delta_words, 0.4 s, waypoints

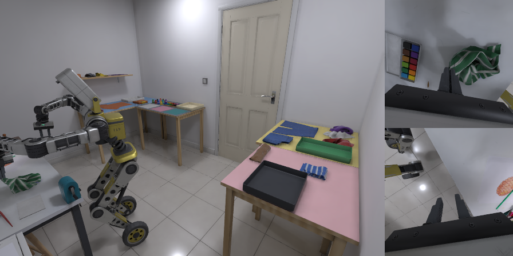R -1079 517 1265, -7 100 -5, -83 -8 -55, 30. L -1059 584 879, -9 99 -6, 57 10 82, 2. Base. Camera 1429, -1 34 94, 100 2 0

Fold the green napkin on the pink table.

R right 0 L right 21 up 60 away 16 tipnear 4 cw 7 tipleft 4 close 2
